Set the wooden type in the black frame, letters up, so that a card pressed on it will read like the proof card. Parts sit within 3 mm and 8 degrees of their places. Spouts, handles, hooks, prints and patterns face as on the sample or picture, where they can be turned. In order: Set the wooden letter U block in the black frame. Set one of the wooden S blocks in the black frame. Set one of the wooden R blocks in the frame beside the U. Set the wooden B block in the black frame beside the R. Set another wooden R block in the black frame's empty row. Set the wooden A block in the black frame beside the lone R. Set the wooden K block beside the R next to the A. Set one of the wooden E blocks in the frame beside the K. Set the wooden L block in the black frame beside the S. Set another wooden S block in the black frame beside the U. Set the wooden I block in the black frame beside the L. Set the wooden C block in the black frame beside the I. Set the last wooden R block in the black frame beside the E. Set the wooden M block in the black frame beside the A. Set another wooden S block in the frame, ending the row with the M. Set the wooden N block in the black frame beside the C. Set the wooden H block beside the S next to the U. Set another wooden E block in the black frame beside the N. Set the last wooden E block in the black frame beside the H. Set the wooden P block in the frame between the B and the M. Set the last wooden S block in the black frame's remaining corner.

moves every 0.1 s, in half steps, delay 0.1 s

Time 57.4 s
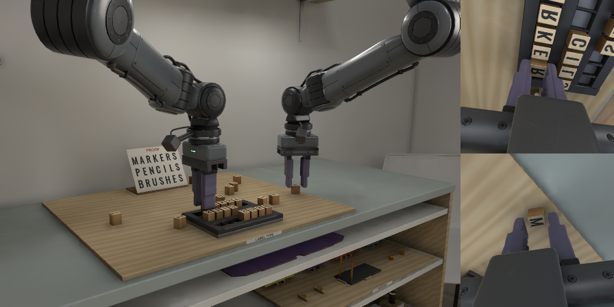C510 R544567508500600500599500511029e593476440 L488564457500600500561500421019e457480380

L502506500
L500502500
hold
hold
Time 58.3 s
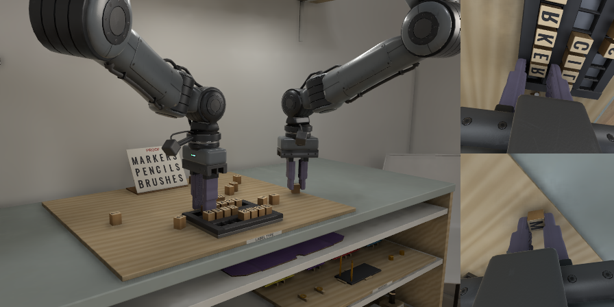C510 R544567508500600500599500511019e593476441 L488565457500600500561500421029e456480380

R489454487500480500500 L496470496500480500500
R474466472500450500500 L491478491500454500500
R455482458500422500500 L483488487500428500497
R444492447500404500500 L479494482500412500500
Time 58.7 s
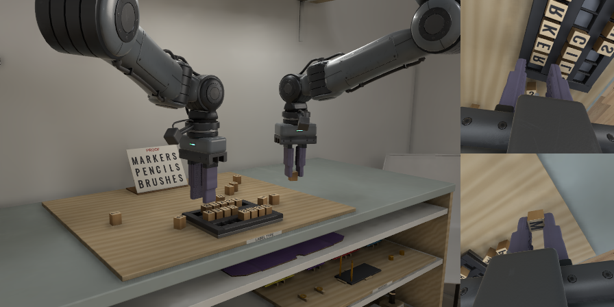C510 R540558504500600500595500531019e598475440 L487560456500600500575500433029e460480375

R439498441498394500500 L478498480500402500500
R437500438498390500500 L478500480500398500500
R437500436500390500500 L478500480500400500500
R437502438500390500500 L478502480500400500500
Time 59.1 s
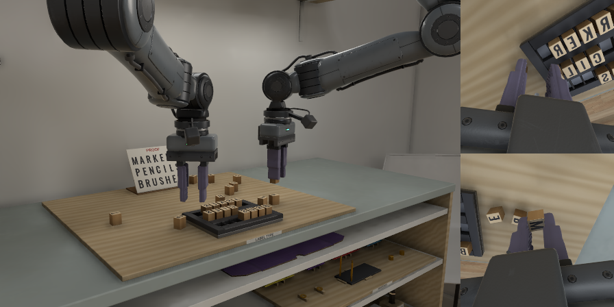C510 R528557492500600500546500589019e605475455 L482559452501600500600499500026e467479366

R437504440498390500500 L476508480500400502500
R441504443498398500500 L477510482500408502500
R448502449498412500500 L481512484500420500500e525496488
R465502467498440500500 L489510489500444500500e517498493
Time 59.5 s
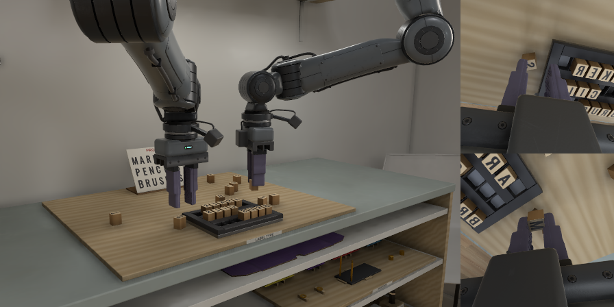C510 R515558478500600501466500594019e599478470 L477560447500600500573500568026e475477361

R479502482498468502500 L492508495500470502500e510498499
R495502494500488502500 L498504498e504500500
R500502498500498500500 L500502498500498500500e500500498
R498500500
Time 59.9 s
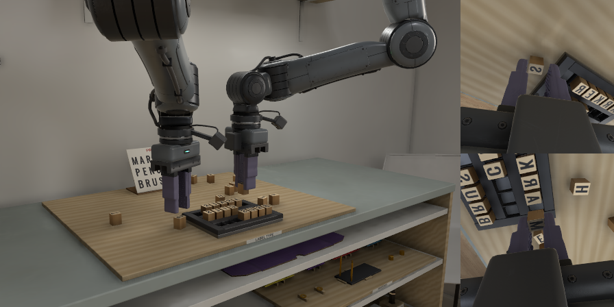C510 R510558473500600500439500579019e594479474 L475562446500600500551500586026e478477361

hold
R500502502 L500502502
R500514502 L500510500
R500526500 L498518498
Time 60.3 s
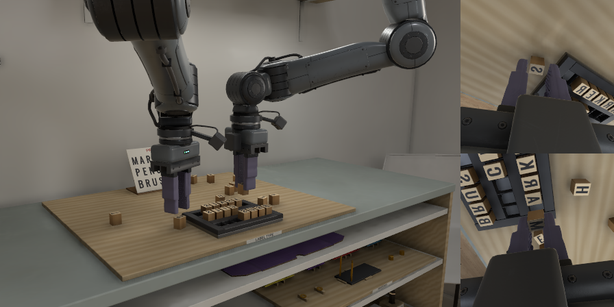C510 R510558473500600500439500580019e594480474 L475562446500600500551500586026e478477360

R500530500 L500522498
R500528500 L500520500
R500522500 L500514500
R500514500500500500510 L500508502500500500487
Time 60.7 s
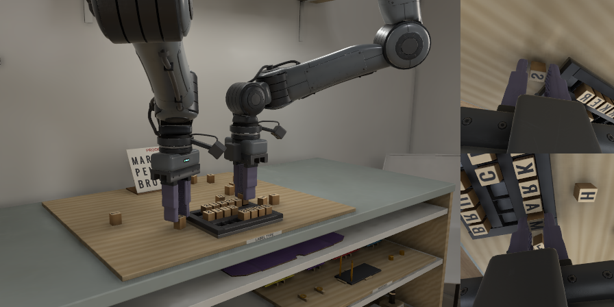C510 R510564473500600500440500580019e592480478 L475567445500600500551500586026e479477362

L500504500
hold
R498500500 L500500500
hold
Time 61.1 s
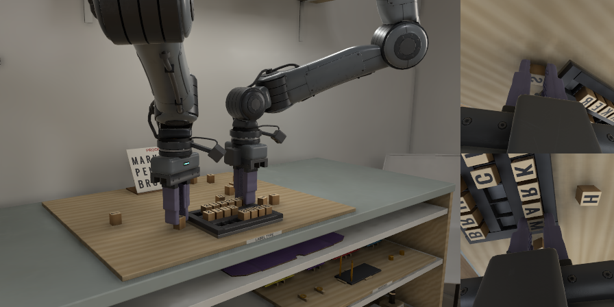C510 R510566473500600500440500580019e592480479 L475568445500600500551500586019e479477362

hold
L500498500
R500490500 L500486500500500500490
R500480502 L500472500
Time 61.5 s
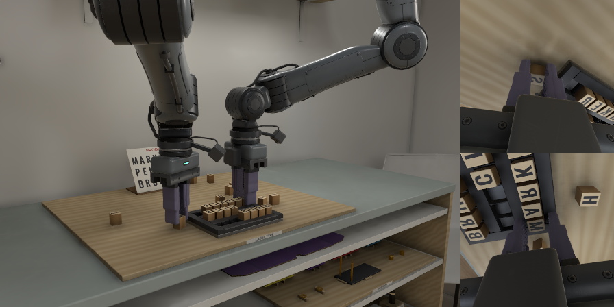C510 R509566473500600500440500580029e591480479 L475567445500600500551500586019e479477362

R495474508500504500500 L502460500500496500500
R488470519500510500500 L504456502500488500500
R474476548500524500500 L505466506500472500500
R459488579500540500500 L511480511500456500500
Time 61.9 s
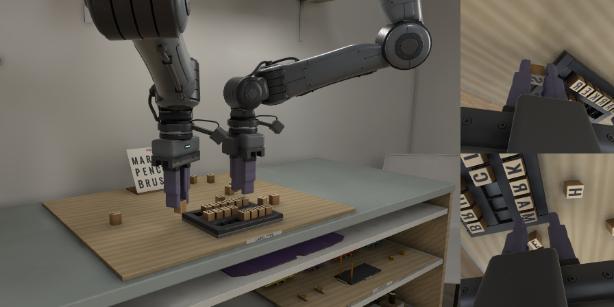C510 R507560477500600500444500583029e592480475 L475559446500600500544500590019e478476360

R447496600500548500500 L515490517500446500500
R441498607500552500500 L515498515500440500500
R438498611502556500500 L515502515500440500500
R441500609502556500500 L517500515500440500500
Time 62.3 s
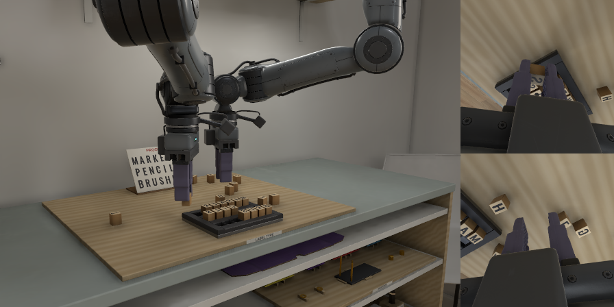C510 R495559499500600499479501598029e579482472 L478557449500600500504500600019e480477362

R440502611500554500500 L515500515500438502500
R441504609500554500500 L515502515500440500500
R445508602502550500500 L515504513500444500500
R452510588502544500500 L515504511500450500500
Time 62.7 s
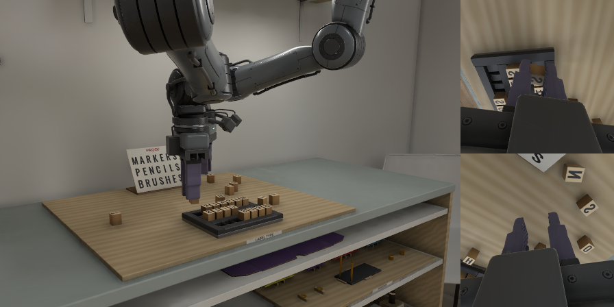C510 R482560523500600499521501598029e560480481 L482557452500600500458500591019e483479368

R469510560502530500500 L509504509500468500500
R483506531502516500500 L504502504498484500500
R495506510 L502502500498492500500
R498502504 L500500500500498500500
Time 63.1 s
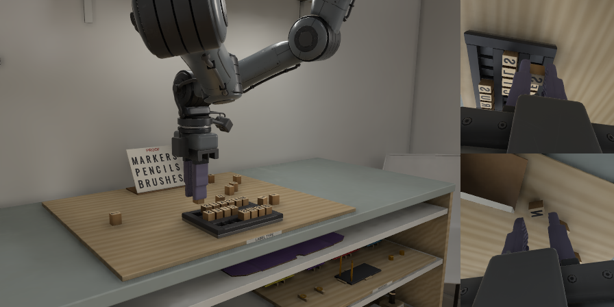C510 R477562534500600500540500592029e548476490 L484558454500600500440500580019e487479372

hold
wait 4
R502500500
hold
hold
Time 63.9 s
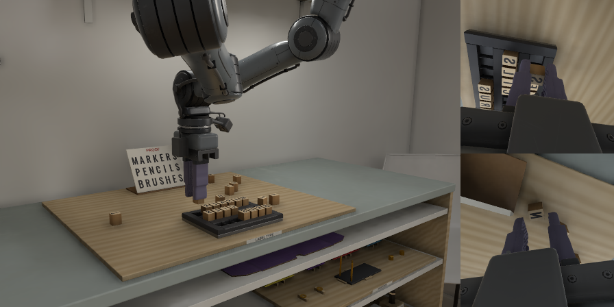C510 R476562534500600500539500592029e548476490 L484558454500600500439500580019e487479372

hold
R500510498 L500514500e508498499
R500520498 L500528500
R500522500 L500532498
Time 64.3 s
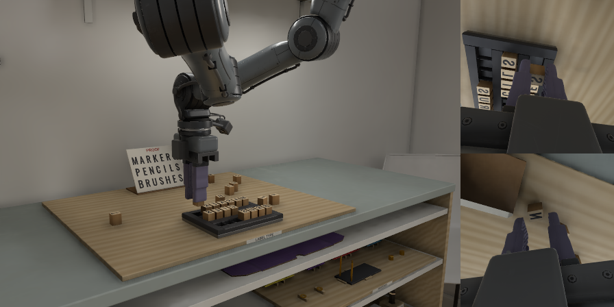C510 R477564534500600500539500592029e548475490 L483560454500600500440500580019e488479372

R500520502 L500530500
R500516500 L500522500
R498510498500500500484 L500514500500500500510
hold
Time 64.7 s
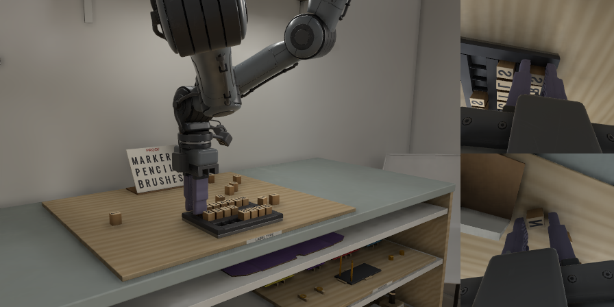C510 R477568534500600500539500592029e546474492 L484566454500600500440500580019e493479373

hold
hold
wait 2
R500498500 L500498502
R500486500500500500490 L500490502
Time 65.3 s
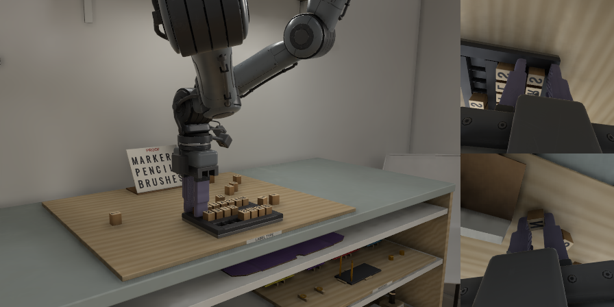C510 R476568534500600500539500592019e546474492 L483566454500600500440500580029e493479374

R502472500 L500482500
R505460492500498500500 L496474496
R510456477500492500500 L489468491
R521466448500478500500 L474472480
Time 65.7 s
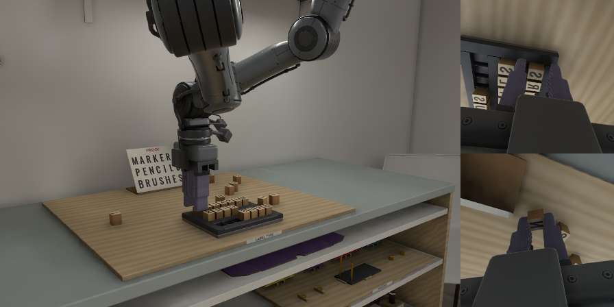C510 R477562533500600500539500592019e549476489 L483563453500600500440500580029e491479372

R533482420498466500500 L457476468500500500540
R543496397498460500500 L449476462500500500540
R546500389500456500500 L443472459500500500540
R548502388500454498500 L441472459500500500540
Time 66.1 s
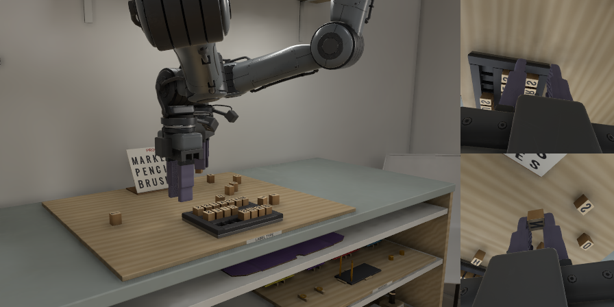C510 R483557518500600500517500598019e561481479 L475556448500600500439500580029e488477365

R548500388498454498500 L441478459500500500540
R546500387498454500500 L443484461500500500540
R548502390500454500500 L443488461500500500537
R548504390500454500500 L447494461
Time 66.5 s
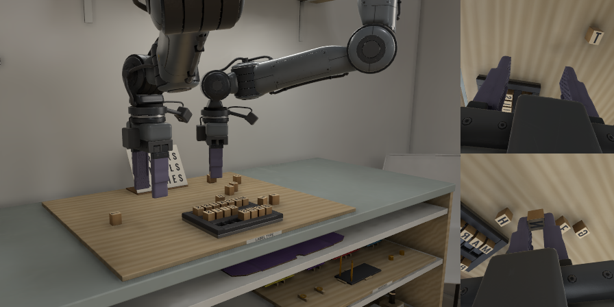C510 R494557493500600500482500598019e577482471 L462551438500600500439500580069e492474359

R545502391498454500500 L453496466500500502500
R543504397498458500500 L468498477
R538504411500464500500 L481500488
R525504440500476500500
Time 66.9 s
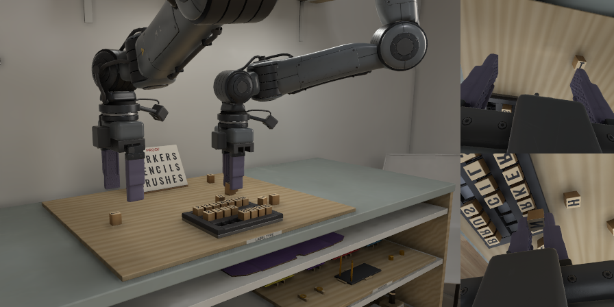C510 R504557468500600500450500586019e589481473 L452550431500600500440500580094e500472360

R513504469498488500500
R503502488498494500500
hold
hold
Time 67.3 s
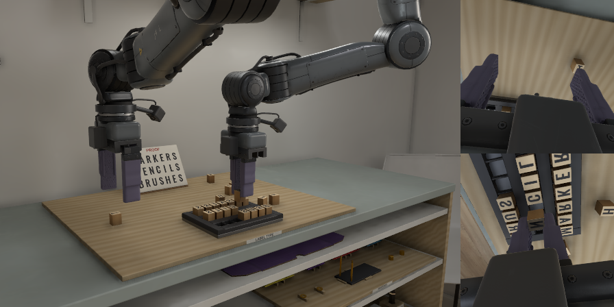C510 R508558460500600500439500579019e591480476 L451550431500600500440500580094e500472360

hold
R500514500
R500528502
R500532502
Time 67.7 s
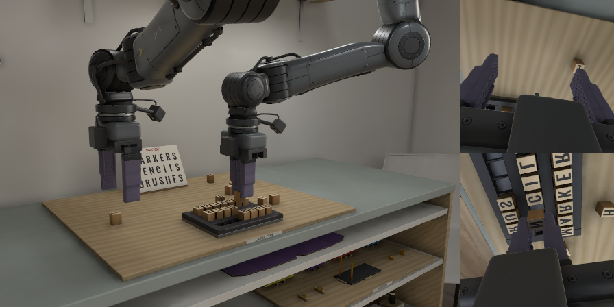C510 R508559460500600500439500579019e591480477 L451550431500600500439500580094e500472360

R500528500
R500520500
R500512502500502500510
R500506500
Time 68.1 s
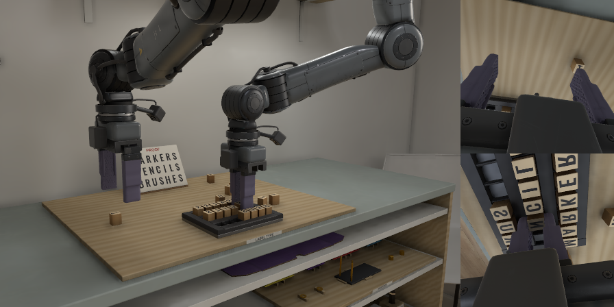C510 R508565460500600500439500579019e589480479 L451550431500600500439500580094e500472360

R500502500500500500500
hold
hold
hold
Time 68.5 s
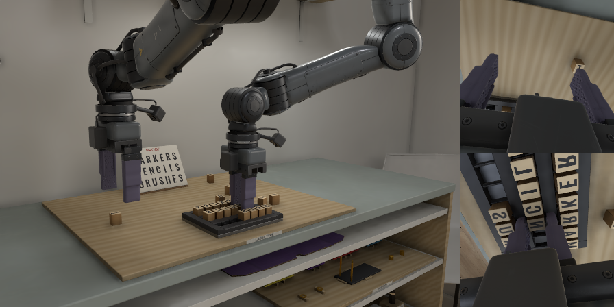C510 R508566460500600500439500580029e589480480 L451550431500600500440500580094e500472360

hold
R500492500
R500482502
R495472508500502500500
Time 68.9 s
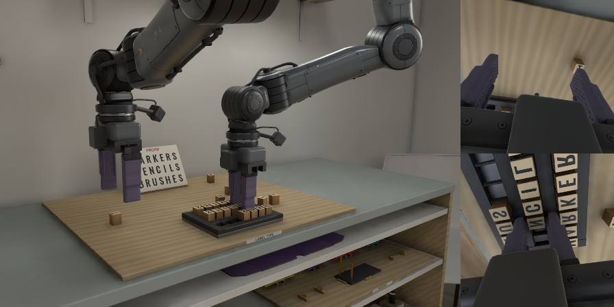C510 R508565460500600500440500580029e589480479 L451550431500600500439500580094e500472360

R486470519500504500500
R472480544500510500500
R458494569500516500500
R449504580500518500500
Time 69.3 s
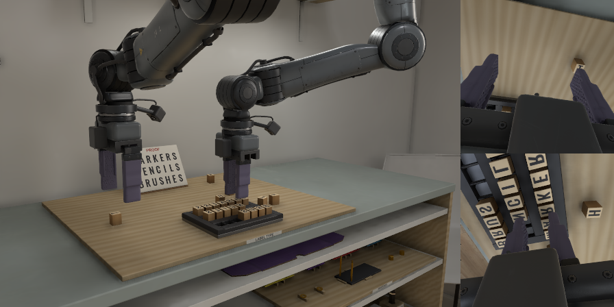C510 R503560467500600500444500583029e589481476 L451550431500600500439500580094e500472360

R451508576500518500500
R467510553500514500500
R484508529
R493504509502502500500
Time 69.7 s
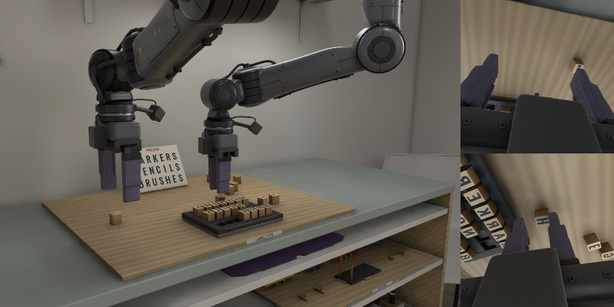C510 R495562481500600499454501589029e579482475 L451550431500600500439500580094e500472360

hold
R500500500
hold
R500500500
R500510500
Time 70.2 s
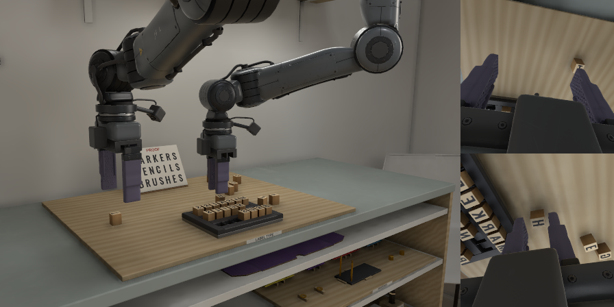C510 R494562482500600500454500589029e578482476 L451550431500600500440500580094e500472360

R500518500
R500522500
R500522500
R502516500
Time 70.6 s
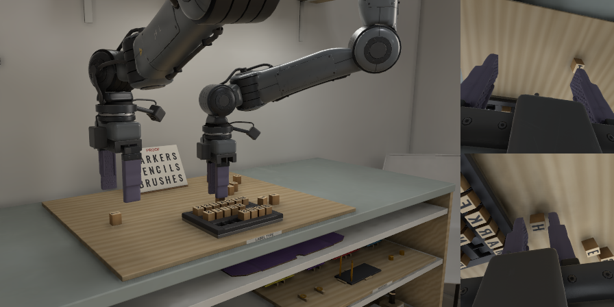C510 R494566482500600500454500589029e577482477 L451550431500600500439500580094e500472360

R500508500500500500484
hold
hold
hold
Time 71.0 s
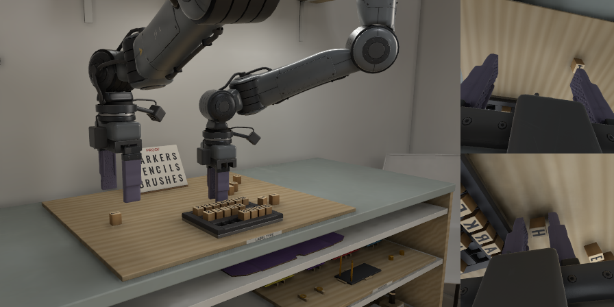C510 R494568482500600500454500589029e577482478 L451550431500600500440500580094e500472360

hold
hold
hold
R500488500
R502472498500500500490
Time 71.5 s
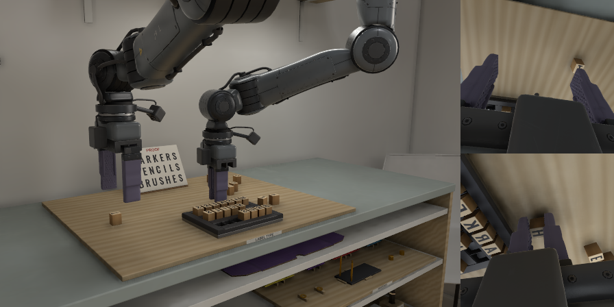C510 R494568482500600500454500589019e577482478 L451550431500600500440500580094e500472360

R503458490
R506454478500496500500
R510466449500492500500
R519482419500490500500
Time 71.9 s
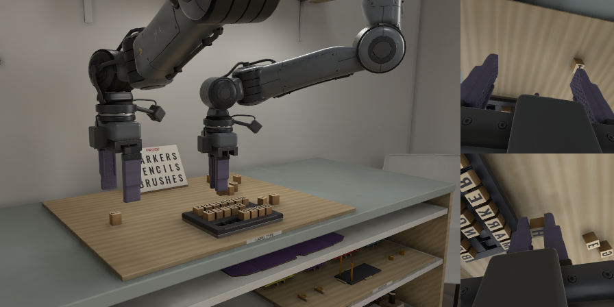C510 R495559479500600500453500588019e580482474 L451550431500600500440500580094e500472360

R525494400500486500500
R527500394500484500500
R523504398498486500500
R522504410498488500500
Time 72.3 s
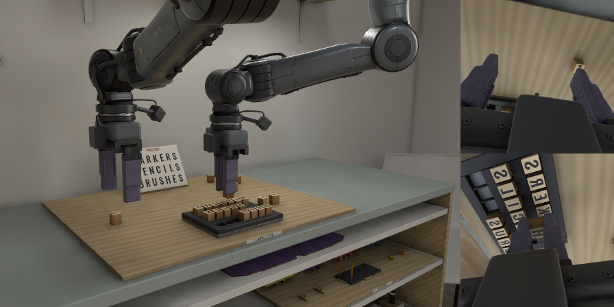C510 R500557459500600501445499583019e584481474 L451550431500600500439500580094e500472360

R515504439500492500500
R509502471500496500500
R503502490
hold
